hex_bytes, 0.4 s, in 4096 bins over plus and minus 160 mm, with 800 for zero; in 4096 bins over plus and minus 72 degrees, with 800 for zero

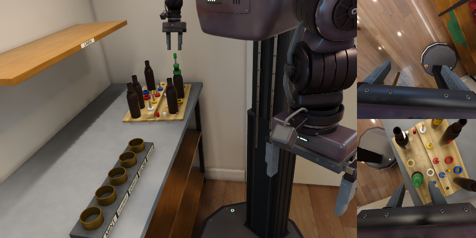R -61 353 1348, -11 97 -21, -88 0 48, 50. L 171 341 338, 0 100 0, -61 0 79, 110. Base. Camera 637, -6 49 87, 99 11 0

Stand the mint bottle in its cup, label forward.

740814A6F8008008008BB7F98087F98008008000007FC7FE7FF
